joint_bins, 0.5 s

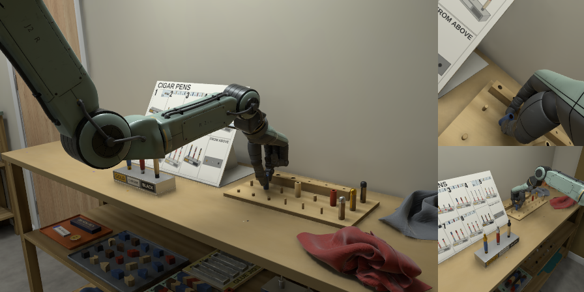R joints -14 19 80 10 -60 -15, 690 200 45, 5 2 -100, 89 45 6, 1, tips 19 41 148, 22 69 150, 8 53 86, -13 48 76. Torso joints 766. Camera 134 -702 414, 41 88 -26, 90 -43 -4

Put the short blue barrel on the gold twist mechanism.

120 125 160 120 101 141 0 128 129 127 128 127 128 128 128 123 128 129 124 128
